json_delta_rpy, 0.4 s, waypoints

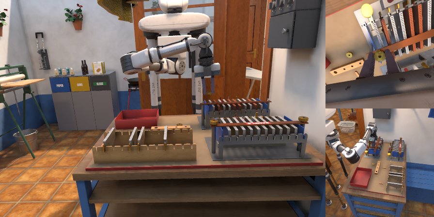R 600 148 174, 1 9 -100, 11 99 9, 25. Base. Camera 1578 -3 391, -96 -6 -29, -5 100 -5

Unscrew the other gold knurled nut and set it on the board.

{"arm": {"position": {"x": -7.0, "y": -123.0, "z": -0.8}, "rotation": {"roll": -3.2, "pitch": 1.7, "yaw": -34.2}, "grip": 0.00}, "base": {"forward": 0.1, "left": 0.0, "turn_left": 0.0}}
